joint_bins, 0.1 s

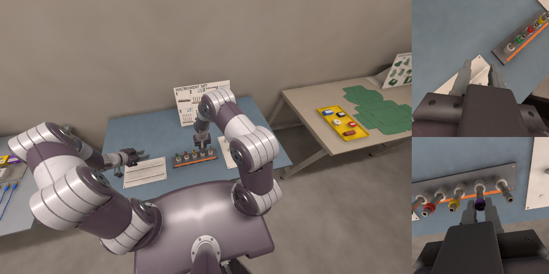R joints -16 31 43 86 0 20 16, 415 -87 129, 0 0 -100, 0 -100 0, 19. L joints 34 25 49 95 -96 -42 17, 421 249 179, 43 -52 -74, -76 -65 1, 34. Torso joints 856. Base. Camera 11 -14 890, 53 -12 -84, -23 -97 0

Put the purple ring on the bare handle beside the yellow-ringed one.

128 131 129 126 128 126 128 0 128 128 128 128 128 128 128 93 128 128 128 128
